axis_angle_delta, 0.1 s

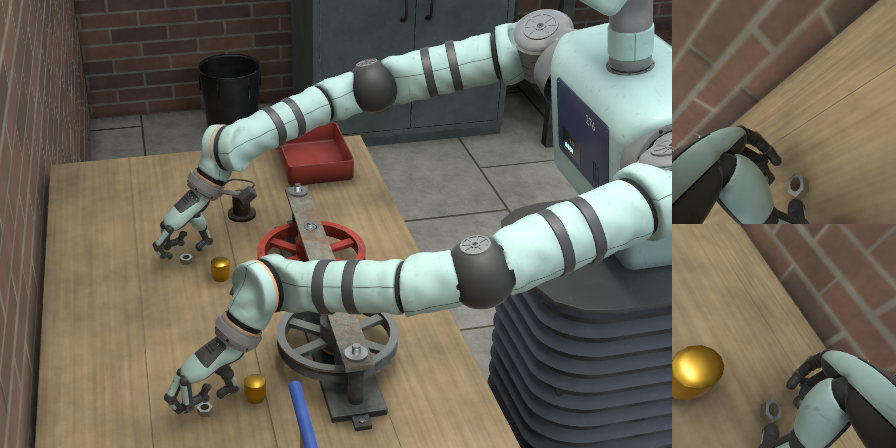R 721 -187 14, 0 0 -100, 95 30 0, 27, tips 13 12 91, 13 67 92, 5 36 62. L 727 195 15, 0 0 -100, -94 -34 0, 26, tips 13 -12 91, 13 -66 92, 5 -37 62. Base. Camera 767 1246 970, -18 -83 -53, -98 21 0

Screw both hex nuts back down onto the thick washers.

right position: 0.0 -0.1 -1.2; rotation: 0.03 0.16 -0.99 0.5; gripper: 2.1; thumb: 0.0 0.5 0.0; index: 0.0 -0.5 0.0; middle: 0.0 0.0 0.0
left position: 0.0 0.0 -1.2; rotation: -0.03 0.19 0.98 0.3; gripper: 2.0; thumb: 0.1 -0.5 0.0; index: 0.1 0.5 0.0; middle: 0.0 0.0 0.0
base: 0.0 0.0 0.0
